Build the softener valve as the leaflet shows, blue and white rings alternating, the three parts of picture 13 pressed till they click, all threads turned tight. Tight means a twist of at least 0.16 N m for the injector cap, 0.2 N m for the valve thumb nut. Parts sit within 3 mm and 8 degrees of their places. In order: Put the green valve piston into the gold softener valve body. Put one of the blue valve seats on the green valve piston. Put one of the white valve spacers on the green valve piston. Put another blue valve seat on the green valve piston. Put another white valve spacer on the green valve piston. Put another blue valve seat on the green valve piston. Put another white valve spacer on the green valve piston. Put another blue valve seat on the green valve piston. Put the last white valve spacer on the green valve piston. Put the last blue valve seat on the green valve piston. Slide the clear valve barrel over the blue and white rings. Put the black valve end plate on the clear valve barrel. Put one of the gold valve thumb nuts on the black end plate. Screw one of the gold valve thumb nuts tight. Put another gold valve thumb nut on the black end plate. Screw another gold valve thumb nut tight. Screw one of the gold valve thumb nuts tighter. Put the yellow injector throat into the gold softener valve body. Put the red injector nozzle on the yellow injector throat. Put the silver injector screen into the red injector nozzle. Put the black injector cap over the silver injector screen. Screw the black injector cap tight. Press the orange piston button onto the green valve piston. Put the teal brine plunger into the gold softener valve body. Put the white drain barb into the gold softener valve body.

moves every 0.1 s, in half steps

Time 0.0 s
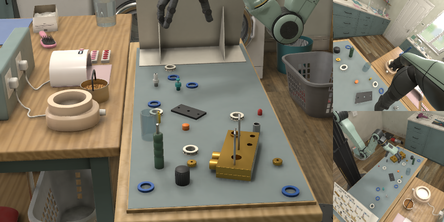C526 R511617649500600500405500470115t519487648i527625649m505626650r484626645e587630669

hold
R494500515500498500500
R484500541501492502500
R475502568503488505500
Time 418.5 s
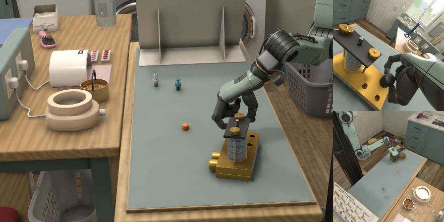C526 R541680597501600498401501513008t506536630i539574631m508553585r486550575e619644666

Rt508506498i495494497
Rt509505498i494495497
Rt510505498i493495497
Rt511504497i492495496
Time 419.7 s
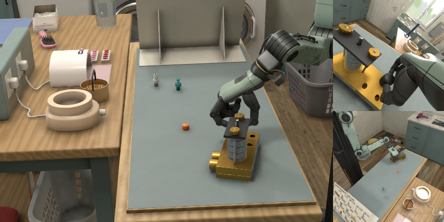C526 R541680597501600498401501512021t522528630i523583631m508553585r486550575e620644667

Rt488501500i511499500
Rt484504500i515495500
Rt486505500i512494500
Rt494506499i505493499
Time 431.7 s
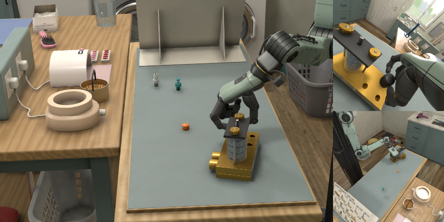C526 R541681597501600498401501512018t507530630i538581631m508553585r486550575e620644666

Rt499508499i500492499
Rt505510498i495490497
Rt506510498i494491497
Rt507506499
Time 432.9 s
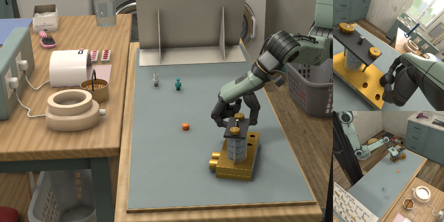C526 R542681597501600498401501512015t519532630i526581631m508553585r486550575e620644667

Rt503497499i498501500
Rt501496499i500504500
Rt499497499i502504500
Rt494499500i507502500
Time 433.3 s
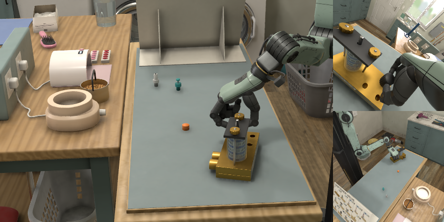C526 R541681597501600498401501512022t522528629i524584631m508553585r486550575e620644667

Rt487501500i513498500
Rt483504500i515494500
Rt487506500i510493500
Rt496507500i503493499
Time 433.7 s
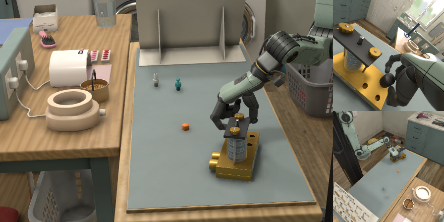C526 R541681597501600498401501512016t505531629i540579631m508553585r486550575e620644666

Rt503509499i497491498
Rt506510498i494490497
Rt507507499i495493498
Rt508506498i495494497
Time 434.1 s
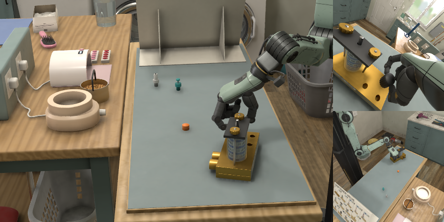C526 R541681597501600498401501512008t506536630i539575631m508553585r486550575e620644666

Rt509505498i494494497
Rt509505498i493495497
Rt510504497i492495496
Rt511504497i492494496
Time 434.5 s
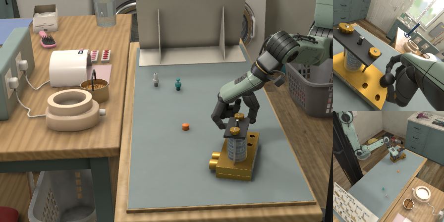C526 R542681597501600498401501512012t511535630i534579632m508553585r486550575e620644667

Rt512504496i493493496
Rt511505496i494492496
Ri496491496
Rt503498499i497499500
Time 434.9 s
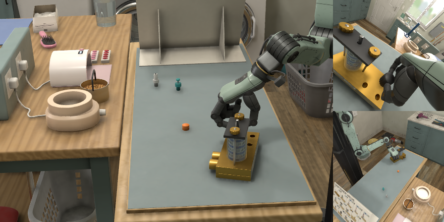C526 R542681597501600498401501512016t522532630i524581631m508553585r486550575e620644667

Rt501497499i499503500
Rt500496499i500504500
Rt496498499i504503499
Rt489500500i510499500
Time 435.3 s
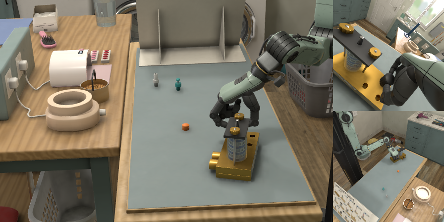C526 R541681596501600498401501512022t521527629i524584631m508553585r486550575e620644666

Rt484503500i515495500
Rt485505500i513494500
Rt492506500i506494500
Rt501508499i499492498
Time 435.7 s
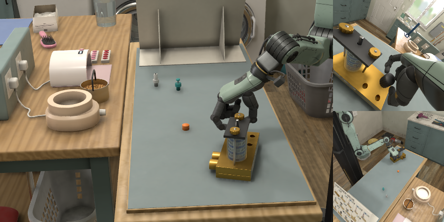C526 R541681597501600498401501512014t504532629i540578631m508553585r486550575e620644666

Rt506510498i495490497
Rt508508499
Rt520503497i492493497m500500496r500500497
Ri488493497
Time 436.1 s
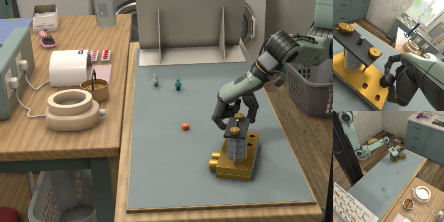C526 R541681597501600498401501513010t510535630i538575631m508553584r486550575e620644666

Rt516505496i487493496m500500496r500500497
Rm500500496r500501497
hold
Ri501489496m500500497r500501497
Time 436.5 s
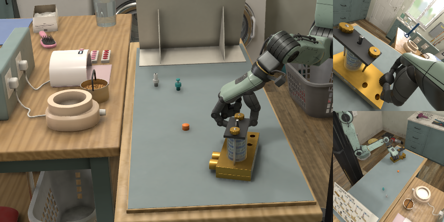C526 R542681597501600498401501512016t524531630i523580631m508553578r486550571e620644667

Rt502508496m500501497r500501497
hold
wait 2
Rt500506498i501495498m500500501r500500501
Rt500499500i500503500m500500502r500499502
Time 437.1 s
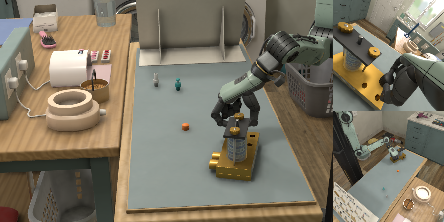C526 R542681597501600498401501512018t524530630i523580631m508554575r486551568e620644667

Rt500497500i501505500m500500503r500499503
Rt495498500i505503500m500500503r500499503
Rt489500500i512500500m500499503
Rt484503500i515495500m500499503r500500502
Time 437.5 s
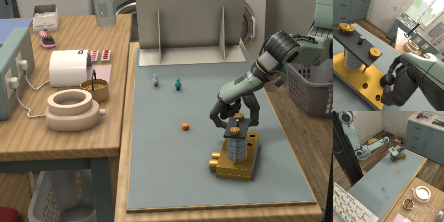C526 R541681596501600498401501512022t518528630i529584631m508554579r486550571e620644666

Rt486505500i512494500m500500502r500500502
Rt494507499i505493499m500500502
Rt501509499i498492499r500500501
Rt506510498i495491497r500500501
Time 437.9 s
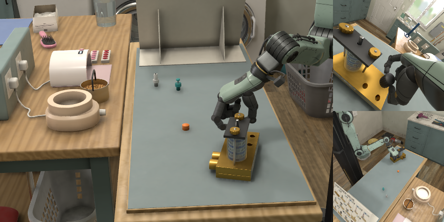C526 R541681597501600498401501512010t506535630i540575630m508553582r486550573e620644666

Rt508507499i495492498
Ri495494498m500500501r500500501
Rt508505498i494494497
Rt509505498i493495497
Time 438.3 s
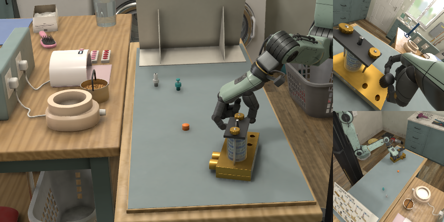C526 R541681597501600498401501512011t509535631i538576631m508553583r486550574e620644666

Rt510505497i493495496
Rt511505497i492494496
Rt510505497i492493496
Rt510506496i493492496
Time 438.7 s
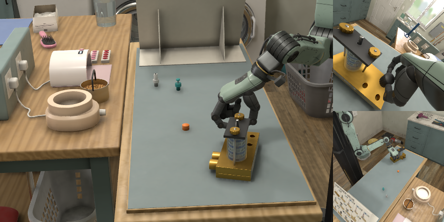C526 R542681597501600498401501512015t518532631i529580632m508553583r486550574e620644667

Rt508507496i495491496r500500501
Rt504498499i497499499
Rt502498499i499502500
Rt501497499i500504500
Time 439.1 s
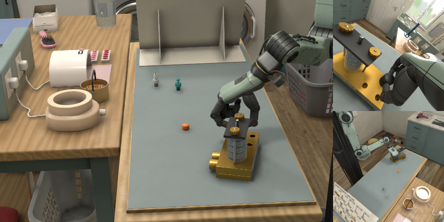C526 R542681597501600498401501512019t524529630i523581631m508553583r486550575e620644667

Rt497498500i503503500
Rt490500500i509501500
Rt484502500i514497500
Rt484505500i514494500
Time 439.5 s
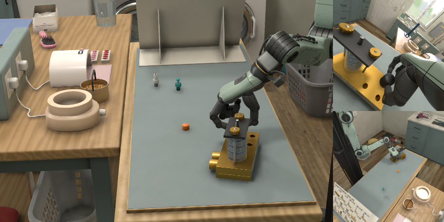C526 R541681596501600498401501512021t514528630i533583631m508553583r486550575e620644666

Rt491506500i508494500
Rt499508500i501492499m500500501
Rt505510499i496491498
Rt507510498i495491497
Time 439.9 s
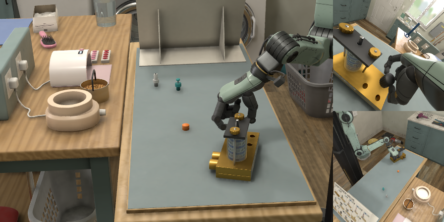C526 R541681597501600498401501512009t506536630i539575631m508553584r486550575e620644666

Rt508506498i495493497
Rt508505498i494494497
Rt509505498i493495497
Rt510505498i493495497
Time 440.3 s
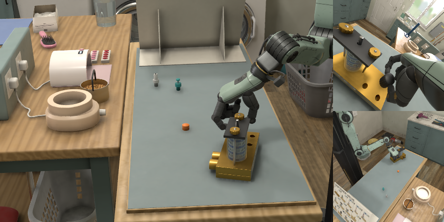C526 R541681597501600498401501512011t509534631i536576631m508553584r486550575e620644666

Rt511505497i493495497
Rt512505496i493494496
Rt511506496i493492496
Rt510507496i494491496
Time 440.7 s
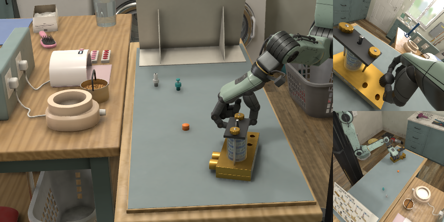C526 R542681597501600498401501512016t519532631i528581631m508553584r486550575e620644667

hold
Rt503498499i498501500
Rt502497499i500504500
Rt500497499i501504500
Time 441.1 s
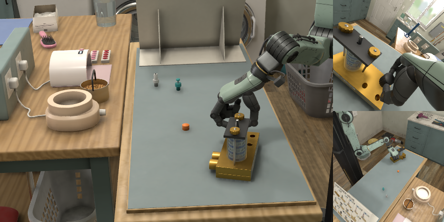C526 R542681597501600498401501512020t523529630i523582631m508553584r486550575e620644667

Rt494499500i506502500
Rt487501500i513498500
Rt484504500i516495500
Rt488506500i511494500
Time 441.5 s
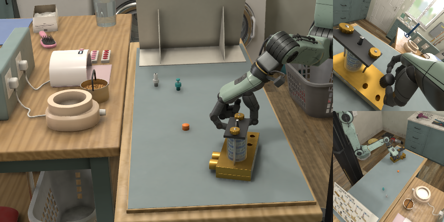C526 R541681596501600498401501512020t511529630i536582631m508553584r486550575e620644666

Rt495507499i503493499
Rt503509499i497491498
Rt506510498i494490497
Rt507507499
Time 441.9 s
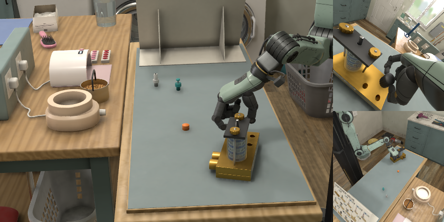C526 R541681597501600498401501512009t507536630i539574631m508553584r486550575e620644666

Rt507506499
Rt508505498i494494497
Rt510505498i493495497
Rt511505497i492495496
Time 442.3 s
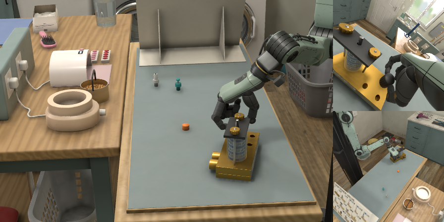C526 R542681597501600498401501512011t510534631i536577632m508553584r486550575e620644666

Rt511505497i492494496
Rt510505496i492493496
Rt509506496i493492496
Rt508507496
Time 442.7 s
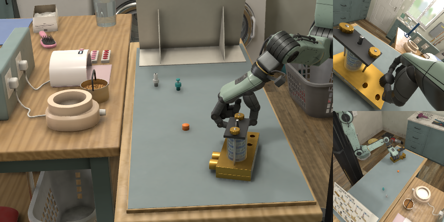C526 R542681597501600498401501512016t520532631i526581631m508553584r486550575e620644667

Rt503498499i497500499
Rt502497499i499503500
Rt502497499i500504500
Rt497498500i504503500
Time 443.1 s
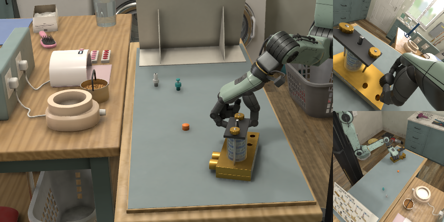C526 R542681597501600498401501512021t523528630i523583631m508553584r486550575e620644667

Rt490500500i511500500
Rt484503500i515496500
Rt485505500i513494500
Rt492506500i506493500
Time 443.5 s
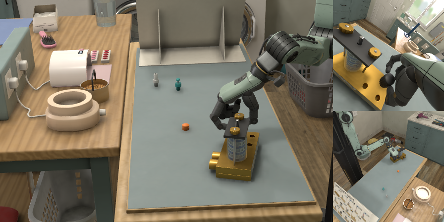C526 R541681597501600498401501512017t508530630i539580631m508553584r486550575e620644666

Rt500508500i499492499
Rt506510498i495490497
Rt508508499
Ri495493497
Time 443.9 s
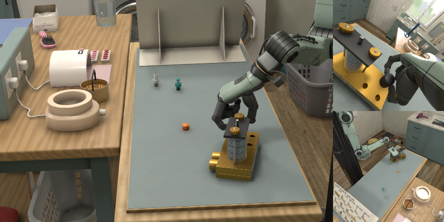C526 R541681597501600498401501513009t507536630i539575631m508553584r486550575e620644666

Rt508506498i495494497
Rt509505498i493495497
Rt510504498i492495497
Rt512505498i492495497
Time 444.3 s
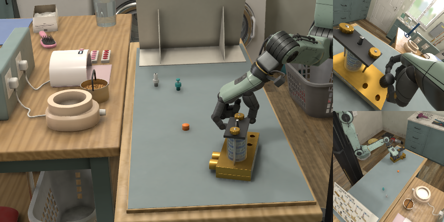C526 R542681596501600498401501512012t510535631i535577632m508553584r486550575e620644667

Rt513505497i492494496
Rt513505496i493493496
Rt512506496i494492496
Rt509497499i496499499
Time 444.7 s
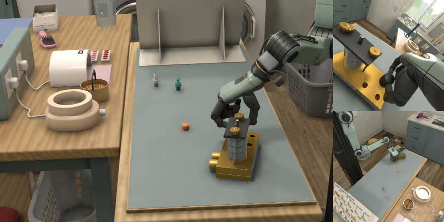C526 R542681597501600498401501512015t517532630i525580631m508553584r486550575e620644667

Rt507497500i498502500
Rt505496500i499504500
Rt500498500i502503500
Rt493499499i508501499
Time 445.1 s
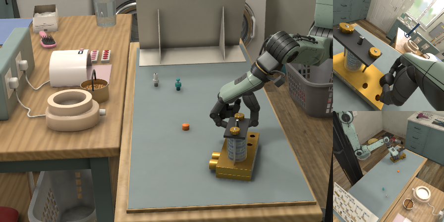C526 R541681597501600498401501512022t523528630i523584631m508553584r486550575e620644667

Rt486502500i514497500
Rt484504500i515494500
Rt489506500i509494500
Rt497507499i502493499
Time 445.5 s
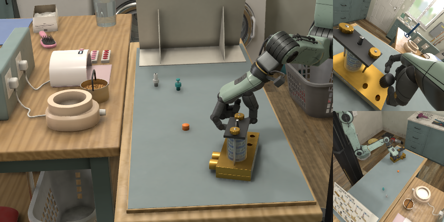C526 R541681596501600498401501512016t506531630i540579631m508553584r486550575e620644666

Rt504509499i496491498
Rt507510498i495490497
Rt507506499i495493498
Rt508505498i495494497
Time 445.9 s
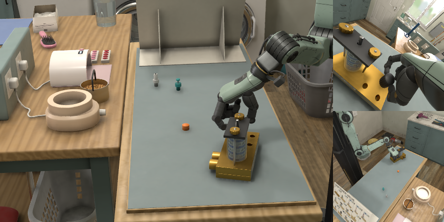C526 R541681597501600498401501513009t507536630i539574631m508553584r486550575e620644666

Rt508505498i493495497
Rt510505498i493495497
Rt512504498i492495497
Rt514504497i492494496
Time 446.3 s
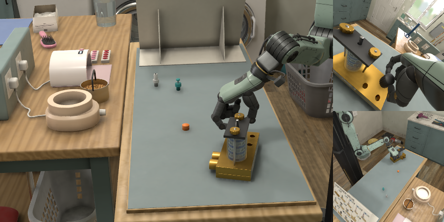C526 R541681597501600498401501512011t509535630i534578632m508553584r486550575e620644667

Rt515504497i492494496
Rt514504497i494493496
Rt513505498i496492497
Rt511503498i499494498
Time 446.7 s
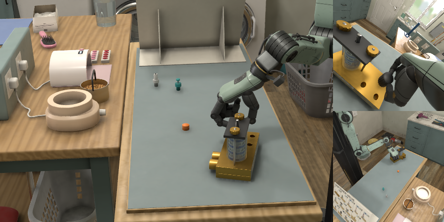C526 R542681598501600499401502512013t515534630i524579631m508553584r486550575e620644667

Rt509498499i499500499
Rt509495500i500505500
Rt507495500i499505500
Ri500503500
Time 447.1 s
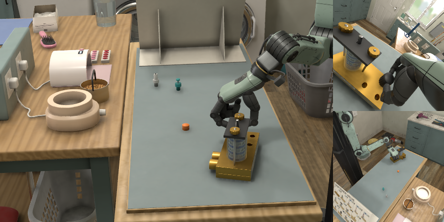C526 R542681597501600498401501512020t523529630i523583631m508553584r486550575e620644667

hold
hold
hold
Rt499500500i500501500m500500502r500500501
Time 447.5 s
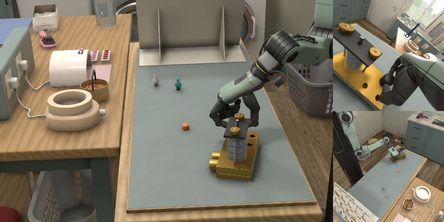C526 R542681597501600498401501512022t524527630i523584631m508553584r486550575e620644666

Rt498499499i499502500m500499505r500498504
Rr500498504
Rt499504499i500497500m500500503
Rt500505500i501495500
